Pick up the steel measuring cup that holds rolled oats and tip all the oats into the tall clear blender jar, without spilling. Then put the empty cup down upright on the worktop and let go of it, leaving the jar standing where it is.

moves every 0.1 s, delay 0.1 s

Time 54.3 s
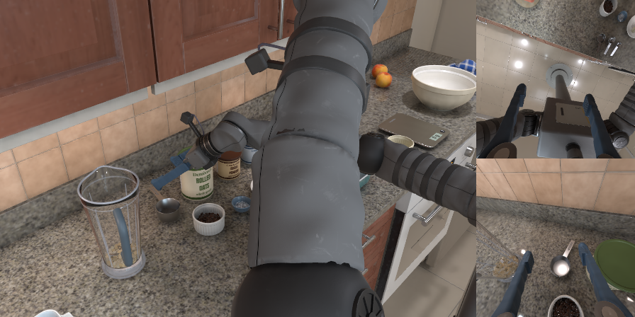C533 R448676501427564523531500595099e579646481 L526592374500600500558500581124e511564300

done
